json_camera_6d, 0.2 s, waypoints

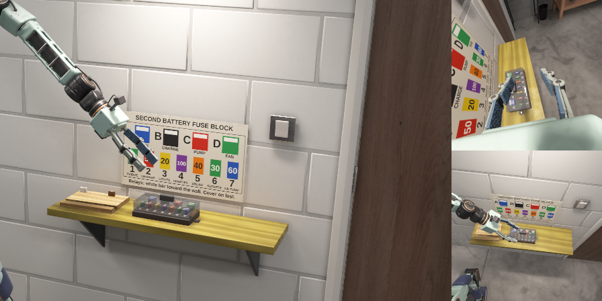R -229 29 1671, 67 74 -5, -30 20 -93, 70. Base. Camera 1355, 6 -97 -23
{"arm": {"position": [-0.229, 0.029, 1.671], "rotation": [0.679, -0.641, -0.358, -0.298, 0.205, -0.932], "gripper": 0.070}, "base": [0.000, 0.000, 0.000]}

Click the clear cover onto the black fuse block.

{"done": true}
